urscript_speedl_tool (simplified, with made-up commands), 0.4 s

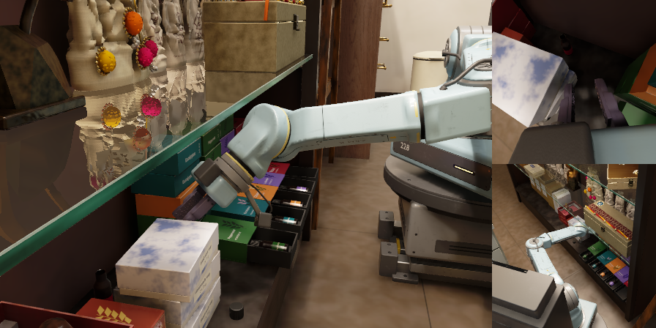R -94 300 632, -70 65 -29, -38 0 93, 29. Base. Camera 417, 0 31 95, 100 0 0

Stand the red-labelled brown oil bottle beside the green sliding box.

speedl(in_tool([0.007, -0.004, 0.010, 0.04, 0.00, -0.03]), a=5)
rq_move(152)
set_base([0.000, 0.000, 0.000])
